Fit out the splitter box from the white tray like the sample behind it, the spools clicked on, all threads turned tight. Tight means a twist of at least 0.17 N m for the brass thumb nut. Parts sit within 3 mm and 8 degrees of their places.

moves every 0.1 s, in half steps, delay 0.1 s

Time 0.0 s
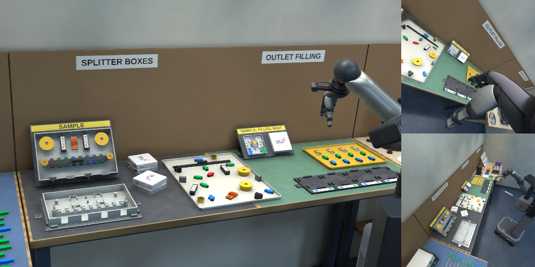C521 R602626640500600500504500600081t513490603i518589604m503590605r489590602e653627584

hold
R500496500
R500490500e500492500
R498482499e502482501
R498472499e503470500
R500462500e503460500
R500452500e500452500
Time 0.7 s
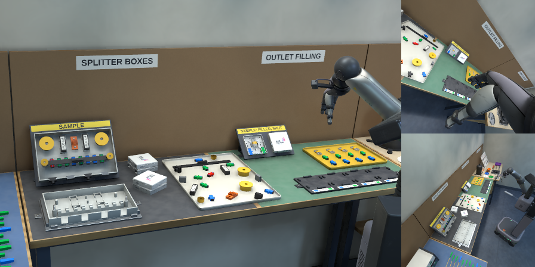C521 R602623640500600500504500600081t513490603i518589604m503590605r489590602e652623584

R500442500e494450498
R498434499e481450495
R498434499e482450493
R498440499e492448497
R501446498e500446500
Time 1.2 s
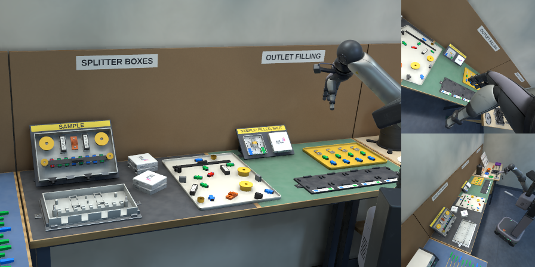C521 R602610640500600500504500600081t513490603i518589604m503590605r489590602e650612583

R501446498e500448500
R500446500e496450499
R498448499e497448500
R498450499e502448501
R498448499e500448500
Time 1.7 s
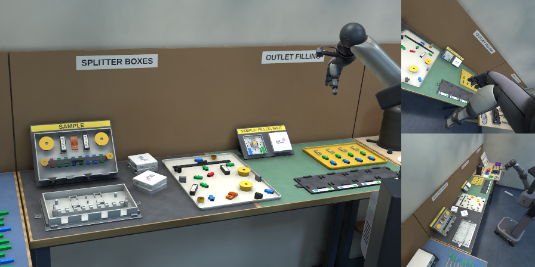C521 R602599640500600500504500600081t513490603i518589604m503590605r489590602e650601583

R500448500e502448501
R500448500e502448501
R498446499e500448500
R498448499e503446500
R498446499e498446499
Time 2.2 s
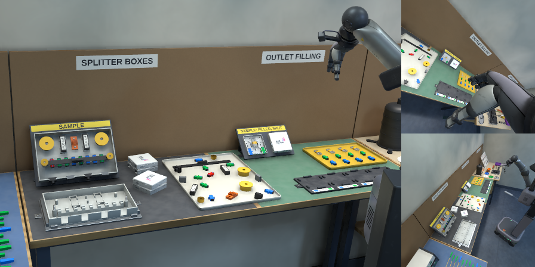C521 R602588640500600500504500600081t513490603i518589604m503590605r489590602e650590583

R500448500e503446500
R500446500e500448500
R500444500e500448500
R498444499e500446500
R498446499e504444501
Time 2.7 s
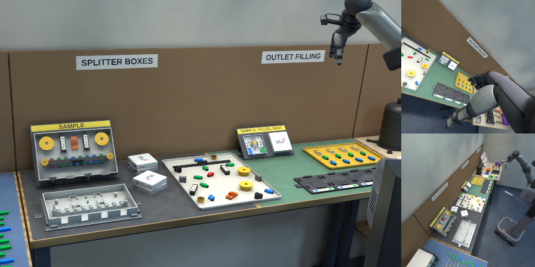C521 R602577641500600500504500600081t513490603i518589604m503590605r489590602e650578583

R500446497e503444500
R501444498e500448500
R501446498e498448499
R500448500e500450500
R498450499e502448501
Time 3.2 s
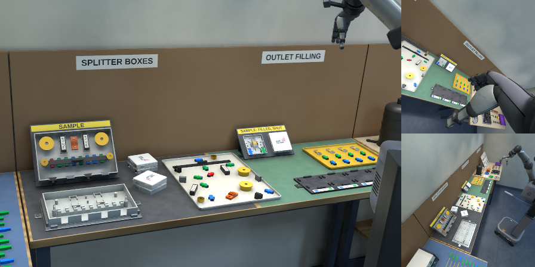C521 R602565640500600500504500600081t513490603i518589604m503590605r489590602e650567583

R500448500e503448502
R500452500e508446503
R500458500e516444505
R498466499e519452505
R500476500e512468504
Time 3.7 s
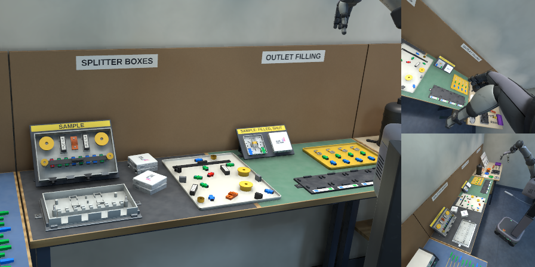C521 R602555640500600500504500600081t513490603i518589604m503590605r489590602e652556584

hold
hold
hold
R500498497
B502503504
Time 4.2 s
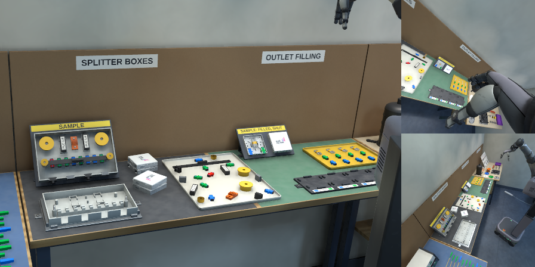C521 R602553641500600500504500600081t513490603i518589604m503590605r489590602e653554584

B507507512
B512512521
B516517530
B520523538
B524527545
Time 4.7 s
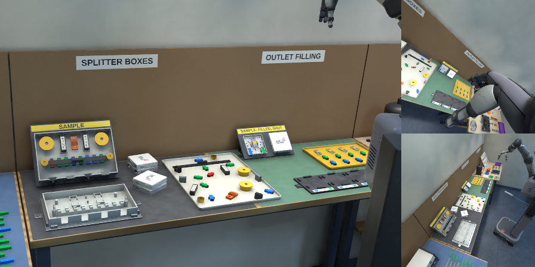C521 R586553644500600500495500600081t513490603i518589604m503590605r489590602e641554593

B527531552
B530535559
B533539565
B535543570
B537545574
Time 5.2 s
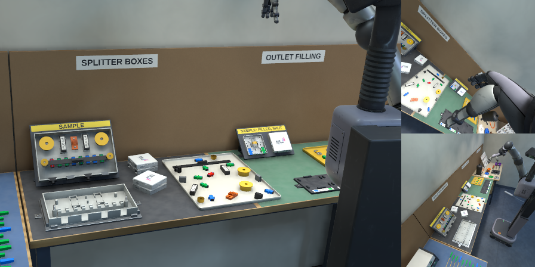C521 R541553647500600500472500596081t513490603i518589604m503590605r489590602e606554609

B538547577
B539548579
B540549581
B541550582
B541550581
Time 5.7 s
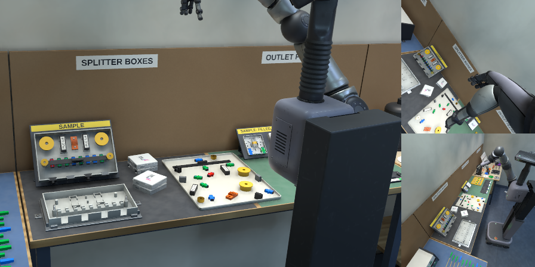C521 R482553635500600500445500583081t513490603i518589604m503590605r489590602e556554618

B540548579
B538546577
B536545574
B535542569
B533539564
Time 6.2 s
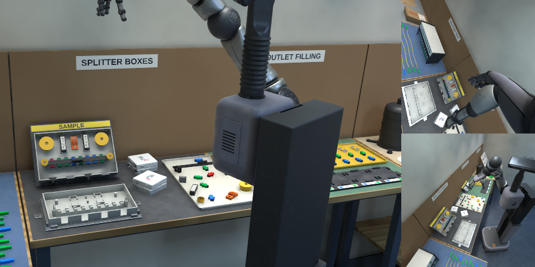C521 R436553610500600500425500566081t513490603i518589604m503590605r489590602e516554615

B530535559
B527531552
B523527545
B519522538
B515517530
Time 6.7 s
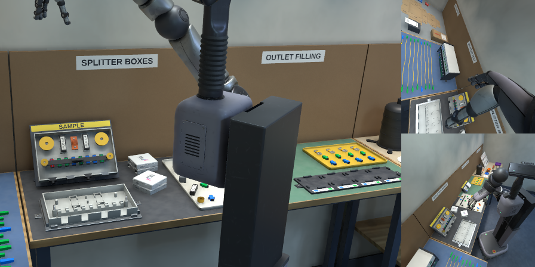C521 R404553581500600500412500548081t513490603i518589604m503590605r489590602e478554602

B511512521
B507507512
hold
hold
hold
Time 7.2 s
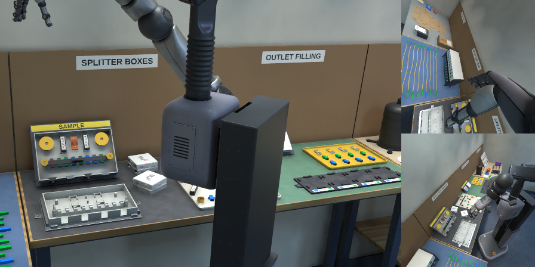C521 R399553575500600500411500545081t513490603i518589604m503590605r489590602e472554598

hold
hold
hold
hold
hold
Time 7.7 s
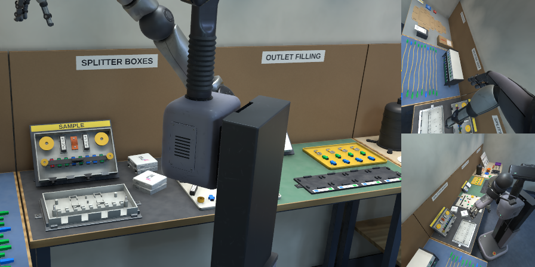C521 R399553575500600500411500545081t513490603i518589604m503590605r489590602e472554598

hold
Ri499500500m500492500r500497501
Ri497500500m500471494r500480499
Ri496500500m501453476r501451484
Ri496500500m502457464r502449462
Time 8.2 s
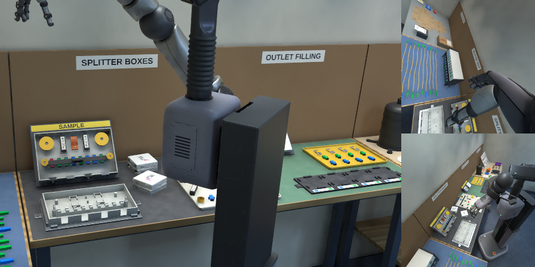C521 R400553575500600500411500545073t513490603i515589604m503561599r489567601e472554598

Rm502476467r502466457
hold
Rm500498492
Rm500499495r500500495
R502500501t500505501i500494501m500500496r500501497
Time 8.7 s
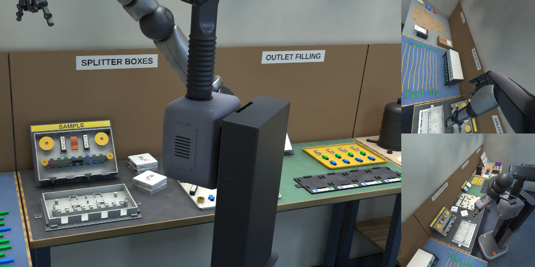C521 R400553575500600500411500545060t513489603i513588604m505536565r491533558e472554598

R505500504t500512501i500488501
R510506513t500513501i500488501
R519516528500502500500t500513500i500492499
R529530547500504500500t500510500i500493499
R542546566500508500500t500505500i500498500r500500499
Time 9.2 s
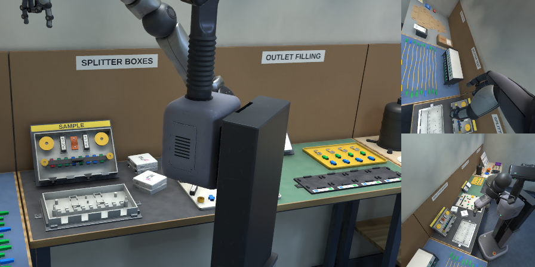C521 R402555579500600500411500546036t513506604i513572605m505537562r491534556e474552607

R552558582500510500500t500501500
R563568594500512500500t500501500i500498500
R570576602500514500500t500506500i500492500m500500499r500500499
R576582607500516497500t501512499i501487499m500500497r500500497
R579584609500520497500t500501500i500499500m500500501r500500501
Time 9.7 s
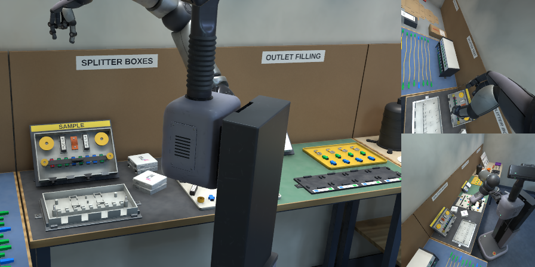C521 R415570599499600500416499554025t513513604i513565606m505537561r491534554e487554635

R580586608500522497500i500504500m500500501
R579586609501524498500m500500502
R574588610501528498500
R567588612501530498500
R559590616501532498500
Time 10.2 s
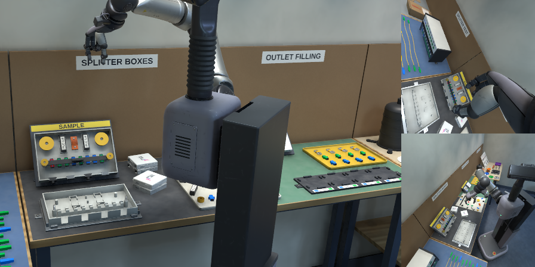C521 R432589624500600500427500569030t513510605i513568606m505537562r491534556e505565655

R557588617501534498500
R560588617500536500500
R566584616500538500500
R572582611500540500500
R579580609501540498500
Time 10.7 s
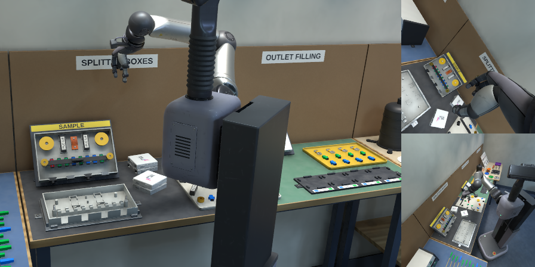C521 R445607649499600499448500585030t513510605i513568606m505537562r491534556e522583666

R586580604501542498500
R589576597501542498500
R586568581501538498500
R573554563501532498500
R547534537501520498500
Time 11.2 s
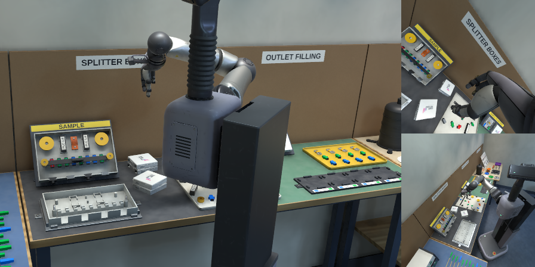C521 R464623669500600500474500597030t513510605i513568606m505537562r491534556e539604667

R525518517501512498500
R511508506
R509506505500504500500
R515510510500506500500
R532522521500514500500
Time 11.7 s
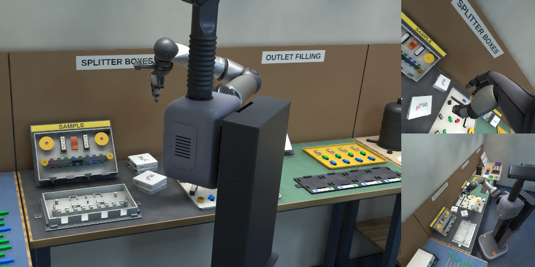C521 R468626673500600500481500598030t513510605i513568606m505537562r491534556e542609666

R563544540500528500500
R592564555500542500500e564582459
R610578565500552500500e578580444
R614582568501558498500e580552438
R611584576501560498500e567532441
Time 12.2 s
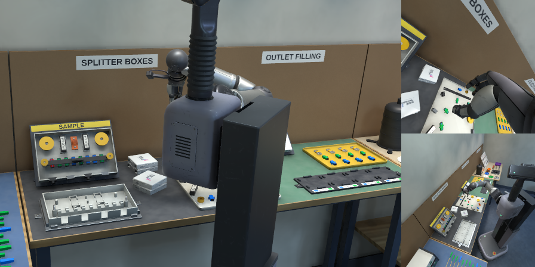C521 R486639684499600499510501599030t513510605i513568606m505537562r491534556e555623657

R606584582501564498500e556520450
R604584588501566498500
R603586590501568498500
R603586590501570498500
R602586587501570498500
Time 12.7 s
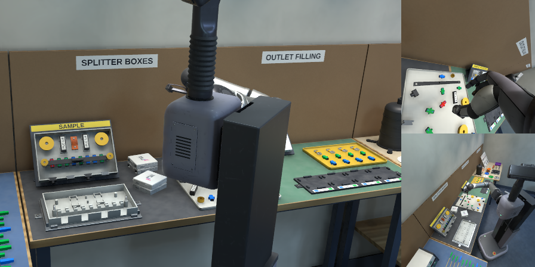C521 R509658702500600499556501583030t513510605i513568606m505537562r491534556e563626649

R602586584501572498500
R600588583501574498500
R596598579503572500500
R588606570502568501500
R572614557502558501500e456500536
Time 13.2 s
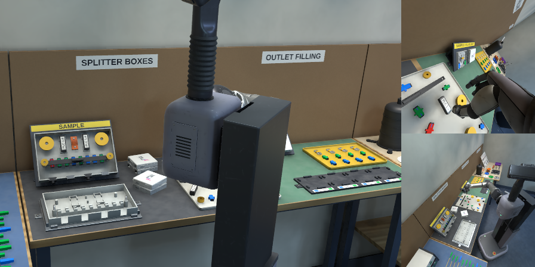C521 R531678720500600499590501543030t513510605i513568606m505537562r491534556e560626653

R556610545501546498500
R536592529501530498500
R522568517503516500500
R509540507
R504520501
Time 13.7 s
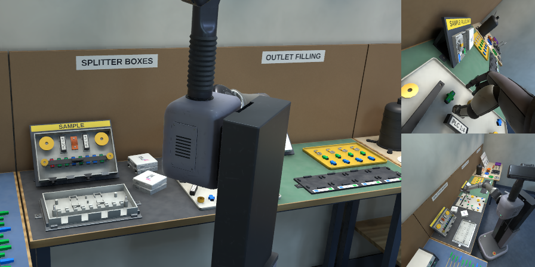C521 R539697726500600499597500523030t513510605i513568606m505537562r491534556e551625659

R498508499
hold
R498500499
hold
hold
hold
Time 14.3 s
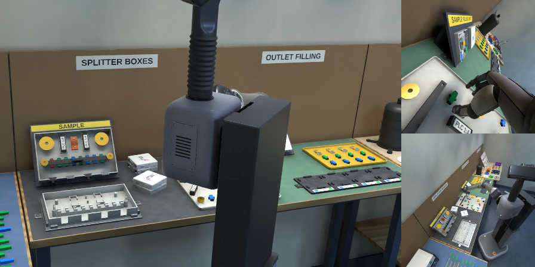C521 R539699726500600500597500523030t513510605i513568606m505537562r491534556e551625659

hold
R498496496
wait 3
R497502500
R498508503
R499518504
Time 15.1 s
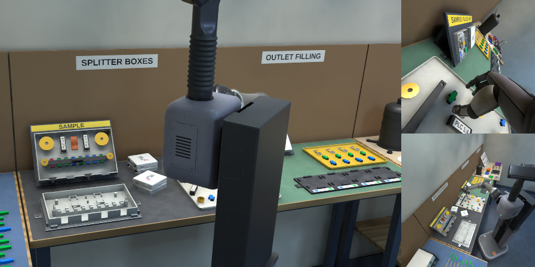C521 R539699726500600500597500523030t513510605i513568606m505537562r491534556e550625660

R499526504
R499532502
R500532500t500505500i500496500
R498524499t500506500i500495500
R498516499
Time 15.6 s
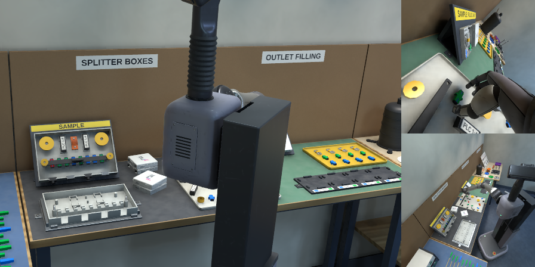C521 R539705727500600500597500523027t513512605i513567606m505537562r491534556e547626661

R500508497t500504500i500495500
Rt500504500i500495500
R500500497t500504500i500494500
Rt500504500i500494500
R500488497t500502499i500497499
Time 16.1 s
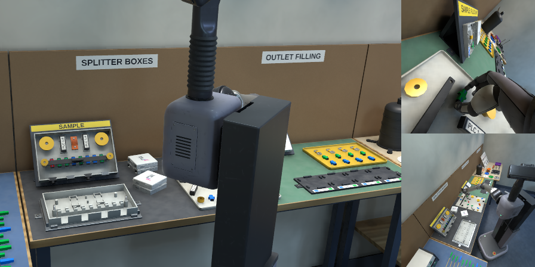C521 R539707727500600500597500523018t513518605i513560606m505537562r491534556e546627661

R500478497t500507498i500493498m500500499r500500499
R498466499t501512497i501488497m500500497r500500497
R495460496t501513497i501488497
R490450490500496500500i502487497m500500497
R482442481500492500500t501513498m500500497r500500498
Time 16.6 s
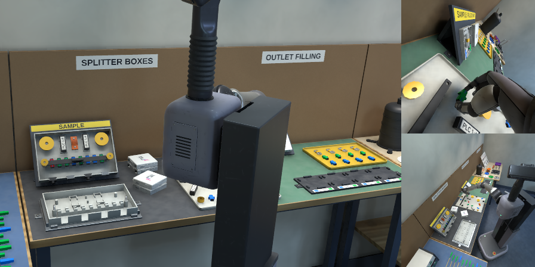C521 R539702727500600500597500523016t513519604i513559605m505537560r491534553e549624661

R466432463500482500500r500500498
R447428442500472500500m500500497r500500498
R426438420501460498500
R408456404501452498500t501513497m500500498r500500498
R397476392501446498500m500500498
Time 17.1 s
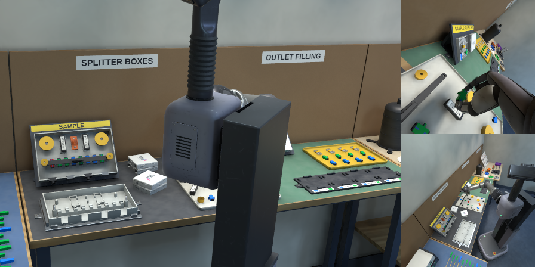C521 R529689716500600500591500540016t513519605i513559605m505537556r491534551e559625653

R391490387500444500500
R389498386499442502500m500501498r500501498e501498498
R386500386497442500500e487494513
R378500400499442502500
R367500417499442502500
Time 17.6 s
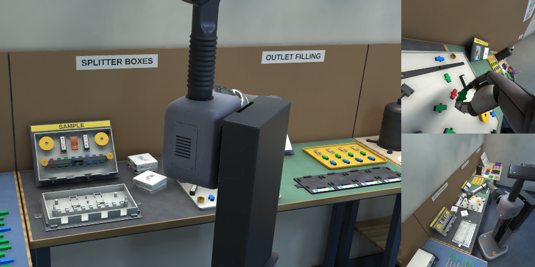C521 R505687693500600501567499574017t513519605i513559605m505538553r491535548e558624654

R360500429499444502500r500501499
R356500434498446499500
R357498432498448499500
R363498424498450499500
R371500412499452502500e336434525
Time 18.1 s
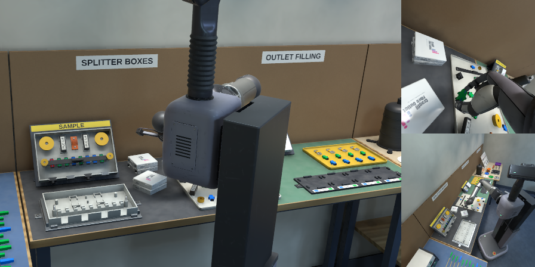C521 R479687680500600501536499593017t513519605i513559605m505538553r491536547e537611668

R377500401499452502500e341454506
R389500389499452502500e353470492
R401498377499452502500e361478481
R426498365500450500500e381492476
R448502356500448500500
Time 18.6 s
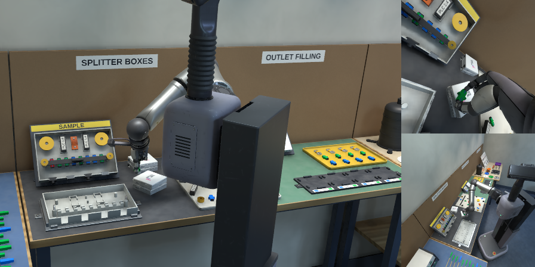C521 R451687657500600501497499600017t513519605i513559605m505538553r491536547e498600669

R467514361498448499500
R477528374497452500500
R486542412497464500500
R490548448
R493538479500492500500
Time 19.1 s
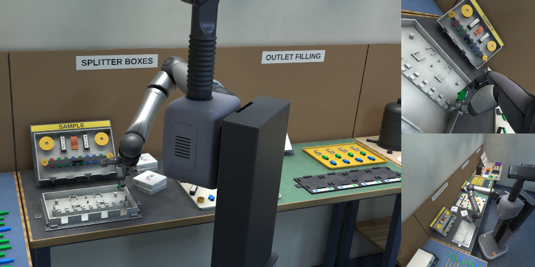C521 R444692631500600500465500593017t513519605i513559605m505538553r491536547e479604662

R498524493
hold
R501504498
hold
hold
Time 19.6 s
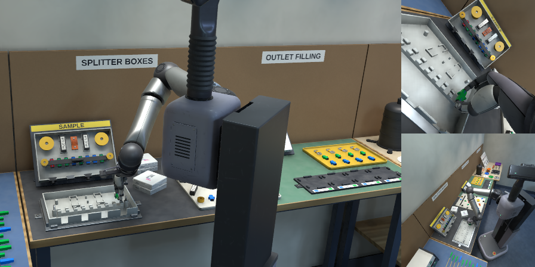C521 R444696630500600500463500593017t513519605i513559605m505538553r491536547e477606661

hold
R498504499500500503500
R498510499
R498514499500500503500
R500514500500500503500
R498514499499500504500
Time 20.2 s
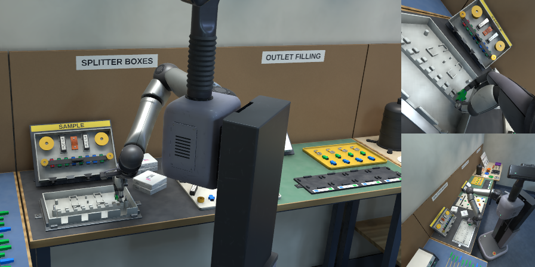C521 R444698630499600500463500593017t513519605i513559605m505538553r491536547e477607660

R498512499501500506500
R500510500
R502508501
R500504500
hold
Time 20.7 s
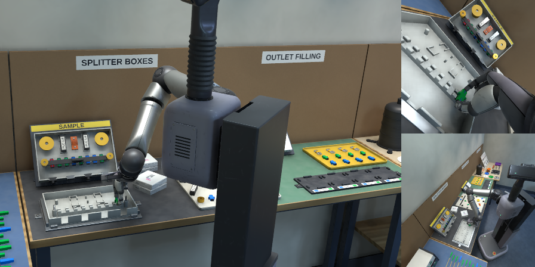C521 R444701630496600500463498593017t513519605i513559605m505538553r491536547e477609660

R497502498
hold
R498500496
R501500496
R502500497
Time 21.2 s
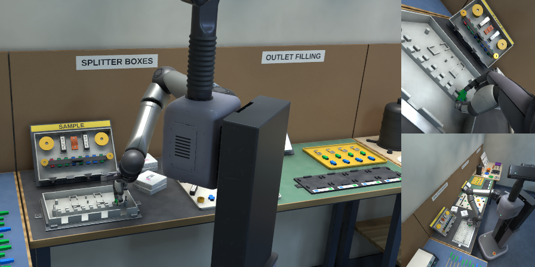C521 R443701630496600500463498593017t513519605i513559605m505538553r491536547e476609660

R503500500
hold
R499500502
R497500498
hold
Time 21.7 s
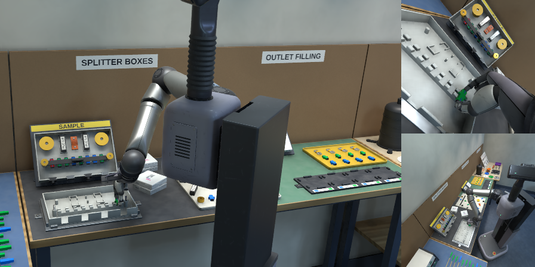C521 R443701630496600500463498593017t513519605i513558605m505538553r491536547e476609660

R498500496
R501500496
R502500497
R501502498
hold
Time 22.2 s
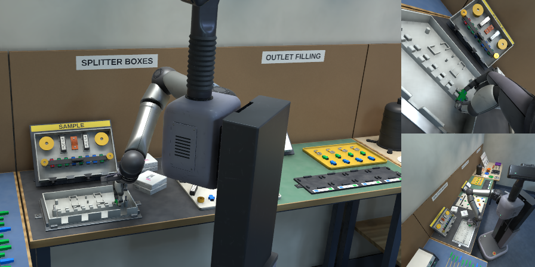C521 R443702630496600500463498593017t513519605i513558605m505538553r491536547e476610660

hold
hold
R500502500
R500504500t501510498i501491498
R500504497t500503499i500497499
R500504497t500499500i500501500e503508502
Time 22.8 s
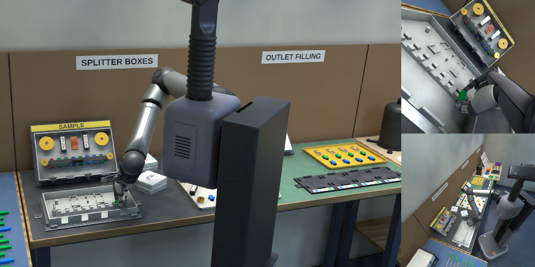C521 R443702630496600500463498593017t513518605i513559605m505538553r491536547e476610660

Rt500498500i500502500
Rt500496500i500503500
Rt500496500i500504500
Rt500496500i500504500m500499504r500499504
Ri500503500m500499506r500498505
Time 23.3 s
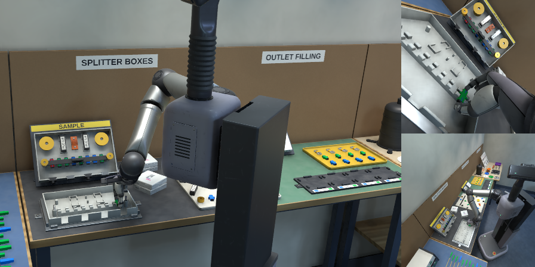C521 R443703630496600500463498593024t513514604i513563605m505538553r491536547e476611660

Rt500499500m500499506r500498506
R501488498m500500505r500499505
R501466498m500500504
R507440511500510500500r500500502
R516420528500526500500
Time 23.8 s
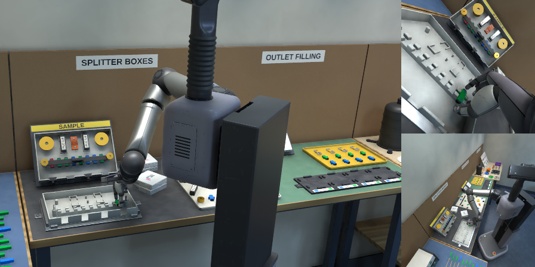C521 R444700630496600500463498593026t513513604i513565605m505537562r491534555e478608661

R528422555498548499500t500497500i500503500
R537440576497566500500
R543464591497576500500e583492533
R548484600498580499500
R565494601498582499500i500501500
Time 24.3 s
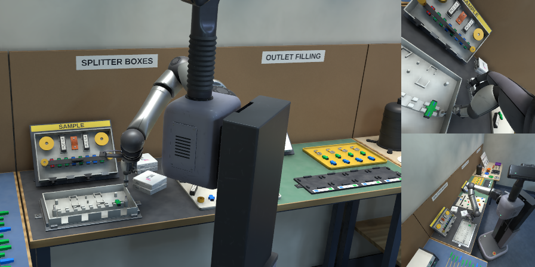C521 R450687645496600500503500600029t512510604i513568605m505537562r491534555e494602668

R589498594498582499500
R608498583498582499500
R621498573498582499500
R623500567497584498500
R619500562498584496500
